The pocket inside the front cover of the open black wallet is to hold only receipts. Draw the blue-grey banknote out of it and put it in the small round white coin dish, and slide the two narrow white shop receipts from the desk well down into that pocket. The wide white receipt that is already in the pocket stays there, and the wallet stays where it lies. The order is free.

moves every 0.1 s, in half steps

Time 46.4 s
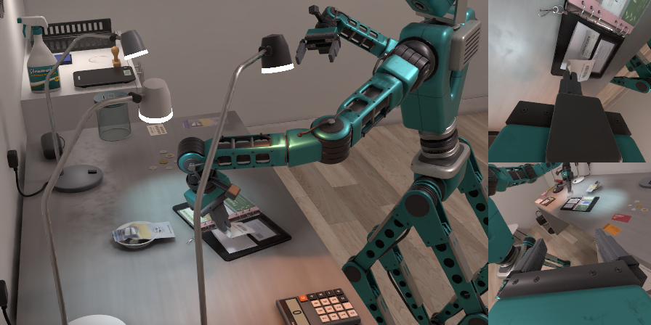C526 R549664758468534411409515539094e631679799 L483709594527594522575465556002e541654589

L481552454481490521500
L491554476481490521500
L499534493488494514500
L503510503
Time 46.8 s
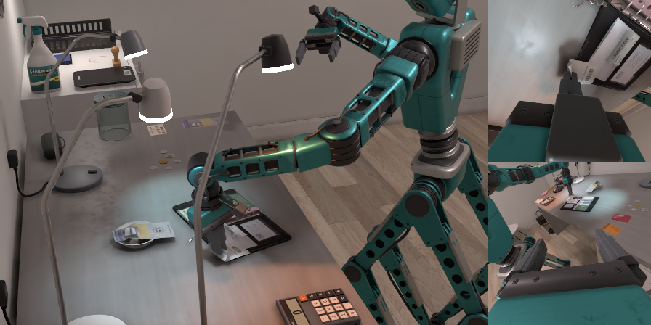C526 R549664758468534411409515539094e631679799 L480720586512599510574485565002e546653585

hold
hold
hold
L497500497509496492500
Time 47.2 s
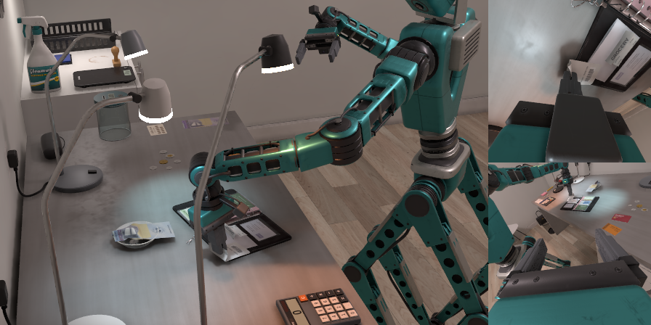C526 R549664758468534411409515539094e631679799 L480720586512599511574484566002e546653584

L497500497519492485500
L504502504514488489500
L514500509503486497500
L517498506493488507500
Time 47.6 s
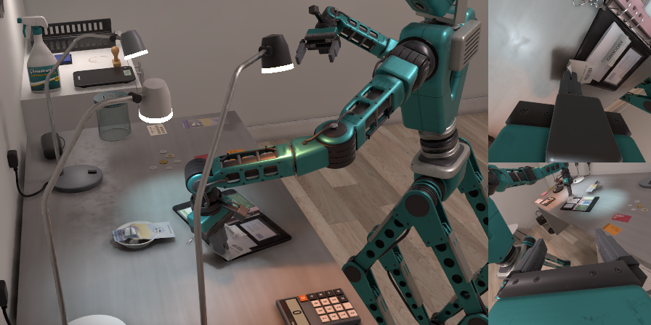C526 R549664758468534411409515539094e631679799 L481720587517597520567474570002e544656587

L514498503488492511500e535440456
L511498509487494512500e522412465
L504500516484500515500e502396484
L500502520481506515500e487400501
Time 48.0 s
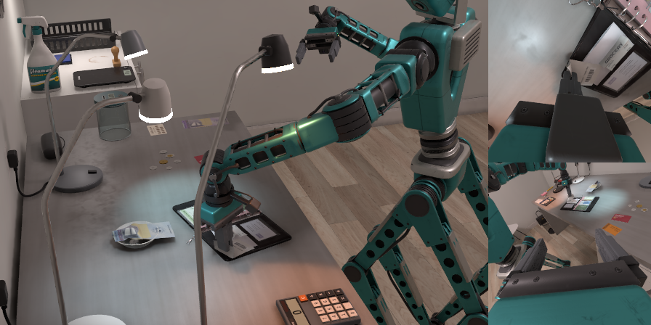C526 R549664758468534411409515539094e631679799 L483720589505600507567491574002e548638580

L501502510490504510500
L503502506497502503500
hold
hold
L501502499
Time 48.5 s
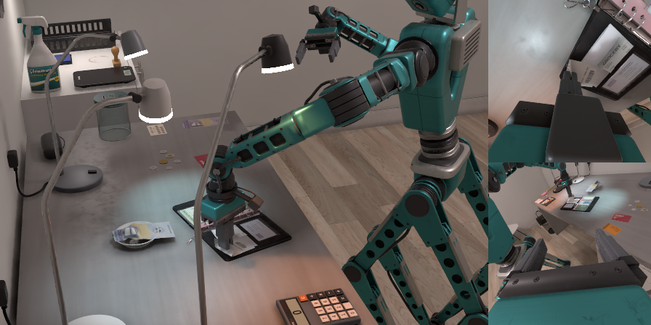C526 R549664758468534411409515539094e631679799 L483720591502600505568495573002e547630581

hold
hold
hold
L507500507
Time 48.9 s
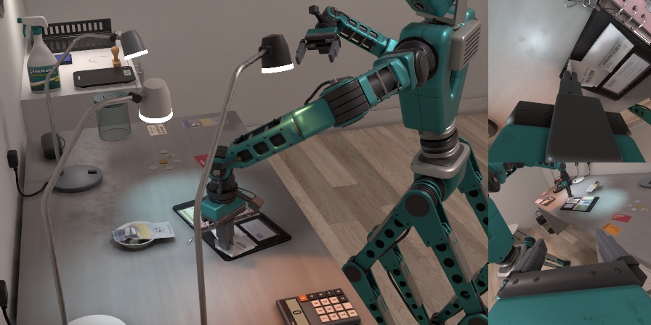C526 R549664758468534411409515539094e631679799 L483721591502600505568495573002e547630581

L514500514
L517500515501500499500
L515500513503502497500
L515500513506504494500
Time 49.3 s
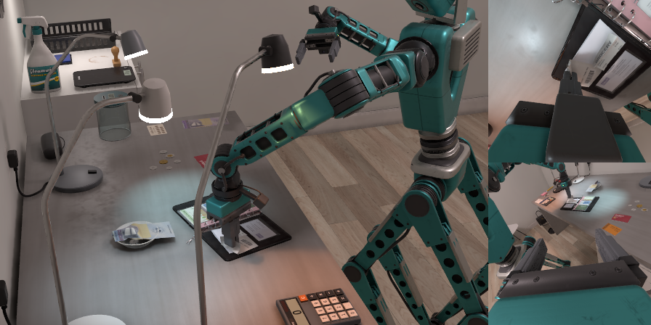C526 R549664758468534411409515539094e631679799 L486721594503600505569494572002e546626582

L515500516509504492500
L511502514510504490500
L508502512509506492500
L508502506506504494500
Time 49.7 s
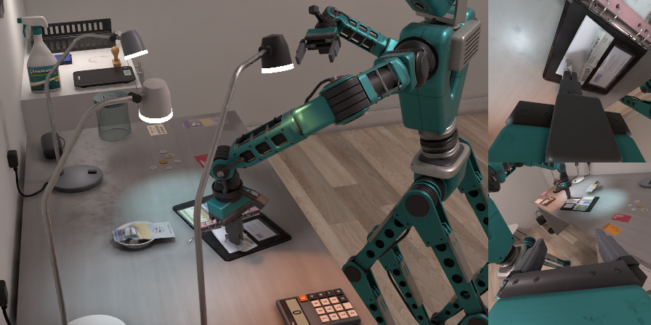C526 R549664758468534411409515539094e631679799 L489721597510599512571484569002e547629581

hold
L501500501
hold
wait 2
L499500496503500494500
